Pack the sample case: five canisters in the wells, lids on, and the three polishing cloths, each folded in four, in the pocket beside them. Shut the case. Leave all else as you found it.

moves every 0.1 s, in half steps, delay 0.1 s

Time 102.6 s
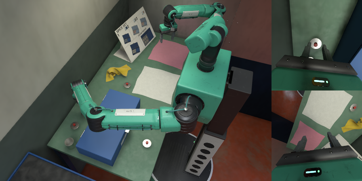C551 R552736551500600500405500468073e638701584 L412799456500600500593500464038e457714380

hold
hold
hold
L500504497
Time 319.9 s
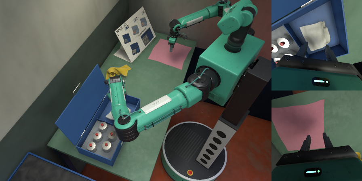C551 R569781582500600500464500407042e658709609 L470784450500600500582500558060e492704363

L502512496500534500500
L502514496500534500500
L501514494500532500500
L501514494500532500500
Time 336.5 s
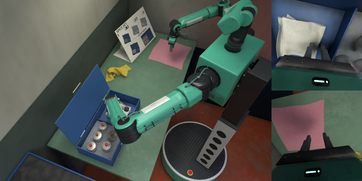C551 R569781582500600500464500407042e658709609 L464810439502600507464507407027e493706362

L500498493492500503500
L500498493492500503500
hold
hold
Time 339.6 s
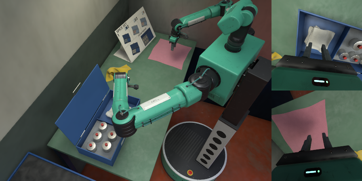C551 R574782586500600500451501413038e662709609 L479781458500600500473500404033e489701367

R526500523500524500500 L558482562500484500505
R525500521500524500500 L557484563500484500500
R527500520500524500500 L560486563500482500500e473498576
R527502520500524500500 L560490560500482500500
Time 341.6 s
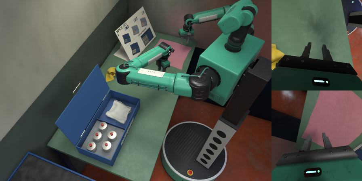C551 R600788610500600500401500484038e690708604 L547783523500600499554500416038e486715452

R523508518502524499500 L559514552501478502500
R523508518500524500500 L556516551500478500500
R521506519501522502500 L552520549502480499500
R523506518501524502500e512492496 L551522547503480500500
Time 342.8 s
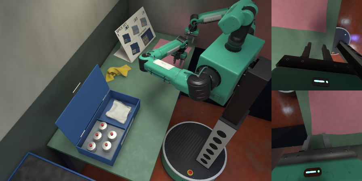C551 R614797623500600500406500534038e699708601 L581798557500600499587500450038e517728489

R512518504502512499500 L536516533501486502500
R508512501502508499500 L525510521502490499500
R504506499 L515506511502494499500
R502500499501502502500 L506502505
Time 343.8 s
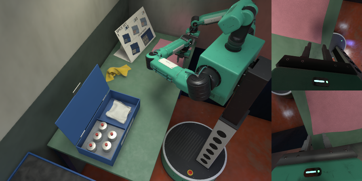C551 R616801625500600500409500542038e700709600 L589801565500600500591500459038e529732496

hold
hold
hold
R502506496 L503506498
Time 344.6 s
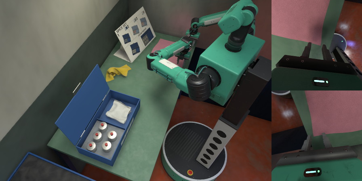C551 R617806624499600501410499543038e699710600 L589806565499600500592501460038e530733496

R507534495502502503500 L509534496
R505524497 L505524497501498502500
R502514496 L502516496
R500510497 L500510497
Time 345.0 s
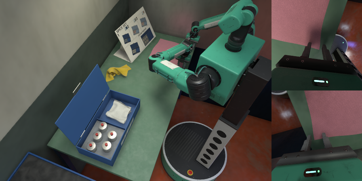C551 R618813624498600501410497544038e699712600 L591813564497600501592503461038e533737496

R499508498 L499508498
R499506498 L499506498
R500502497 L500504497
hold
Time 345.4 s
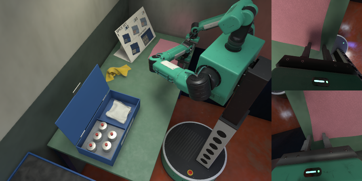C551 R618815624498600502410497544038e698713600 L591815565497600501592503461037e533738496

hold
R502500499
hold
R500500497500500500494 L500502497500500500495
R499500498 L499502498
R497500500500500500492 L497502500501500502491
R497500500 L497502500
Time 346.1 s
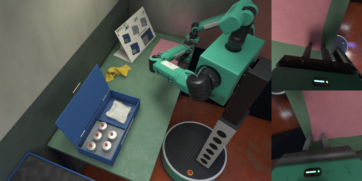C551 R618815624497600502410497544032e698713600 L591815565497600501592503461033e533738496

R497500500500500500495 L496502498500500500495
R496500501 L494502499
R496500501500500500496 L494502499501500502497
R494500499 L493502500
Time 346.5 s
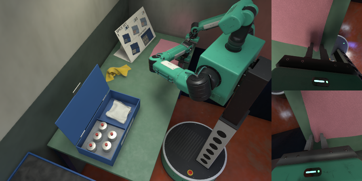C551 R617815625497600502410497544023e697713601 L590815565497600501592503461023e533738496

R494500499501500502496 L494502499500500500496
R496500501 L493502500
R496500501500500500493 L494502499501500502493
R493500500 L493502500
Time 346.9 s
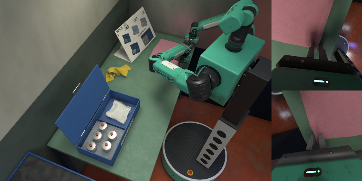C551 R616815625496600502410496544015e697713601 L589815565497600502592504461015e533738496

R493500500501500502497 L493502500500500503497
R494500502 L490502500
R496502501
L494502499
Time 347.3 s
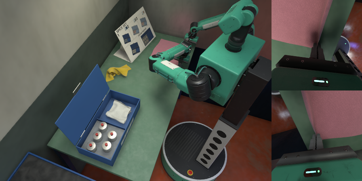C551 R615815626496600502410495544002e696714601 L588815566495600502592505461002e533737496

R499500498500500500497 L496504498500500500497
R499500498
hold
hold
R499498498 L496500498
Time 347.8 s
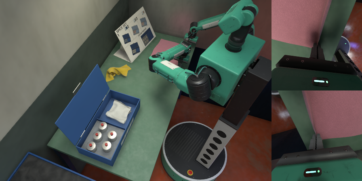C551 R615815626496600502410495544002e695714601 L588815566495600502592505461002e533737496

R499496498 L496498498
R496490498 L496492498499500498500
R496482498499500498500 L496484498
R496474498498498497500 L496476498500502497500
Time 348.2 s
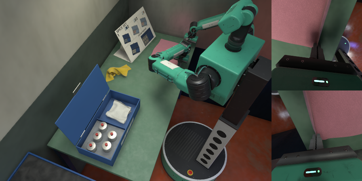C551 R614815626496600502410495544002e695714601 L587815566496600502592505461002e532737496

R496470498 L496472498499502496500
R492466499499498496500 L493468500498502497500
R488462501499498496500 L490462503498502497500
R482456503e486486508 L483456504
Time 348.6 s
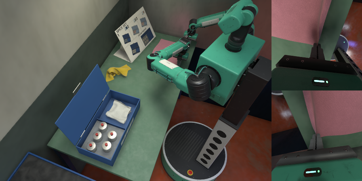C551 R613808626499600501409498542002e695712601 L586808567498600501591502459002e530734495

R480450502499498498500 L481452504499500498500
R477446502 L478448503499500498500
R473444504 L473444504
R470442506 L471442508
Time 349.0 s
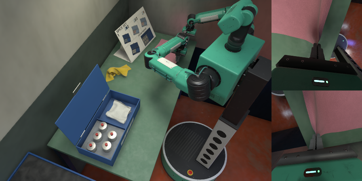C551 R608797628500600500409500541002e693709603 L581797568499600500591500459002e526729495

R470442506 L473440507
R470440506 L470438506
R470440506 L469442505
R470440506 L470442506
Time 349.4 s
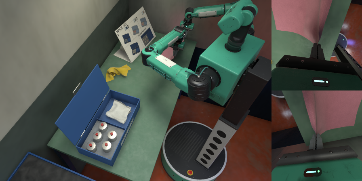C551 R602785630500600500409500541002e690707604 L574784570500600500591500459002e522722495

R469440505 L472440505
R469440505500498500500 L469440505
R468440503 L468442503
R466442500 L467444502
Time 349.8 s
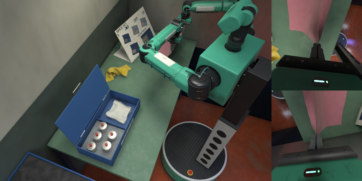C551 R595772631499600500409499541002e686705606 L568772572500600500591500459002e518715494

R464442501e463482509 L466442500500498500500
R463444499e458478510 L464444498
R462444498502498499500e455480510 L464444498
R460444496e454488508 L465446495
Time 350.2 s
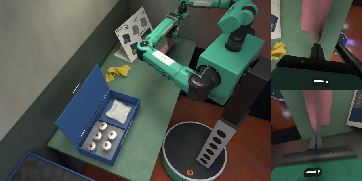C551 R587760632500600500409500541002e679701607 L560760573500600500591500460002e514708492

R460444496 L462444495
R463450492 L464450491500498500500
R461452486500498500500 L464452487
R459460480 L463460479
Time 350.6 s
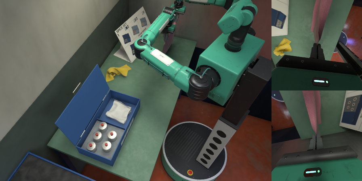C551 R578749631500600500408500540002e671698609 L552749572500600500592500460002e511702490

R461468476 L465470475
R478480483 L477482482
hold
hold
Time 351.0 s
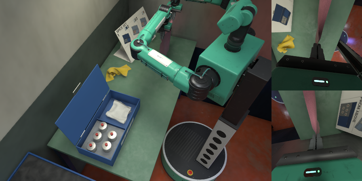C551 R572743628500600500408500539002e664695609 L546743568500600500592500460002e506698485

hold
hold
R497498495
L497498495
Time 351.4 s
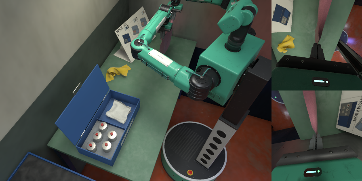C551 R572743628500600500408500539002e664695609 L547743569500600500592500460002e506698485

L498500494
hold
L500498497
hold
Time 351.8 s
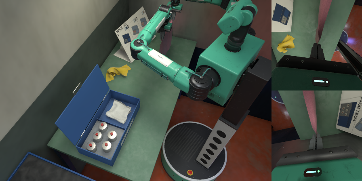C551 R572743628500600500408500539002e664695609 L546744568500600500592500460002e506698485

hold
R483492480 L482492478
R465486461 L467488460500498500500e472506471
R454488449500498500500e458496500 L459490448
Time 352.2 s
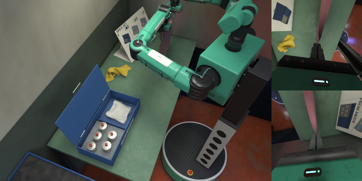C551 R571743627500600500408500539002e663695609 L545743567499600500592501460002e504698484

R455494446e460490499 L458496444
R460496447e457492498 L462496446
R462498446500498500500e459500497 L463498448
R460496447e453502496 L463496448500498500500
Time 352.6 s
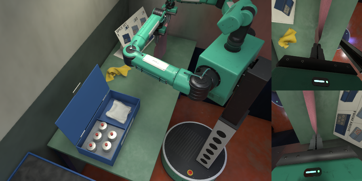C551 R560742614500600500408500538002e655694609 L535742555500600500592501461002e496699473

R457496447 L461498445
R457496447 L458498444
R457498447 L459498446
R459498446501498502500 L461498445
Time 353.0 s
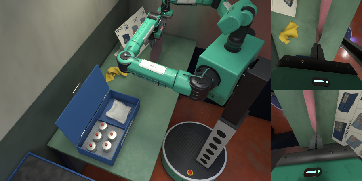C551 R551742604500600500408500538002e646694608 L526742544499600501593501462002e488700461

R459496446 L462498446499498498500
R459496446 L459498446
R457498447 L459498446
R457498447500498500500 L461498445
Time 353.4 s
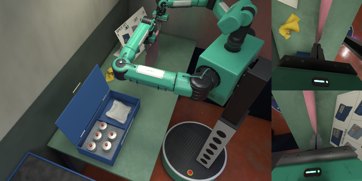C551 R542742594500600500407500537002e636694606 L518742534500600500593500463002e483700449

R457496447 L461496445
R460496447 L462496446
R462498451 L464498449498498501500
R464500452 L464500452
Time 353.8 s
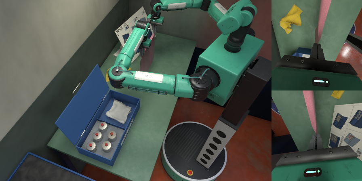C551 R532741581500600500407500537002e625694603 L508741521500600500593500463002e479701435

R466500455 L468500454
R468502459 L470500458
R471502459 L472502461
R476502466 L475504464
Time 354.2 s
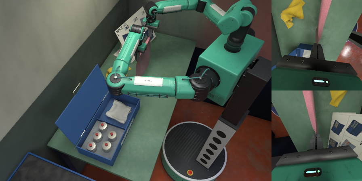C551 R524742571500600500407500537002e615694599 L500742511500600500593500464002e478701424

R479502471 L479504471
R485504476 L485502476
R490502483 L489500481
R494500487 L494500487
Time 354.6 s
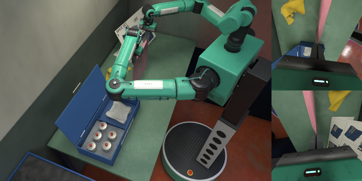C551 R519743565500600500407500537002e609694595 L495743505500600500593500464002e477702416

R497500492 L497500492
hold
hold
hold
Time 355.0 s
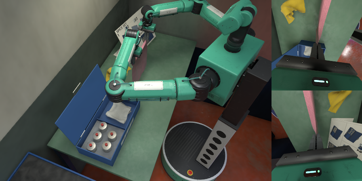C551 R518743564500600500407500536002e607694594 L494743504500600500593500464002e477702414

hold
hold
R504498499 L506496501
R506498501 L508496504
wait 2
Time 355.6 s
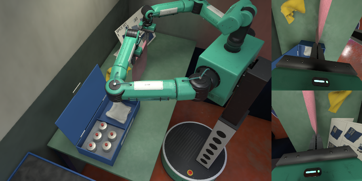C551 R518743564500600500407500536002e608694595 L495743504500600500593500464002e477702415

hold
hold
hold
R503500500 L502500499
R501504502 L500504500
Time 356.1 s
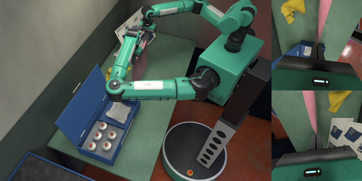C551 R518743564500600500407500536002e608694595 L495743504500600500593500464002e477702415

R500510503 L499510498
R502514503 L500514497
R509516499e504504502 L507516495
R518516494 L515518494
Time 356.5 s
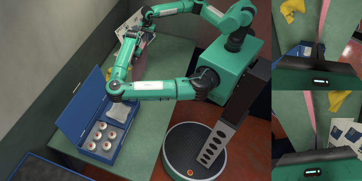C551 R518746565500600500407500536002e608696595 L494745504500600500593500464002e477703414

R524516493 L523518491
R529520492 L529520489
R529522489 L529520489
R532524490 L531522488
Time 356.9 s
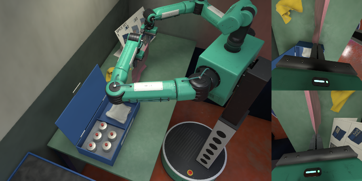C551 R522750563500600500407500536002e611697597 L498750503500600500593500464002e477705413

R534526488 L534526488
R535526487 L535528487
R535528487 L534528486
R535528487 L536526485
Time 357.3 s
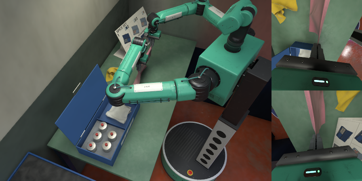C551 R529756561500600500407500537002e615700599 L505756500499600500593500464002e478708412

R537528486 L537526486
R535528487 L535528487
R535530487 L534532486
R535532487 L534532486
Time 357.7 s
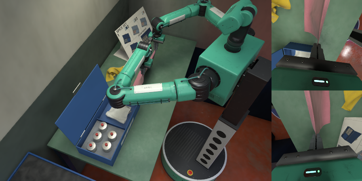C551 R536762558499600500407499536002e620703601 L512762497499600500593500464002e478712412

R536534485 L534532486
R535532487 L535532487502500499500
R535534487 L537534486
R534532486 L534534486e503514505
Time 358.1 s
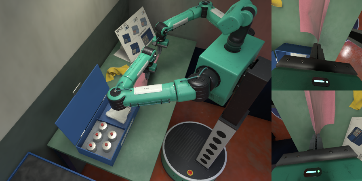C551 R543770555500600500407500536002e624707602 L519770495500600500593500464002e479716411

R537532486 L534532486
R535534487 L534532486
R535534487 L537534486
R535534487 L534534486
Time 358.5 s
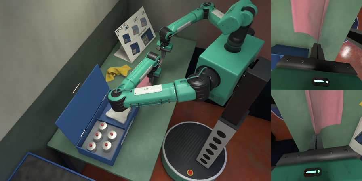C551 R549777553500600500407499536002e629711603 L525776492500600500593500464002e480720412

R537534486 L534534486
R534532486 L534532486
R532532487 L534532486
R531530488 L531530488
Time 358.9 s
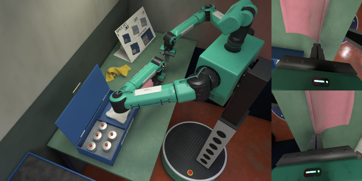C551 R557784550499600500407499536002e633715604 L533784490500600500593500464002e481725413

R525522490 L523522491
R515512494 L514512492
R508504497 L508506494
L503500498
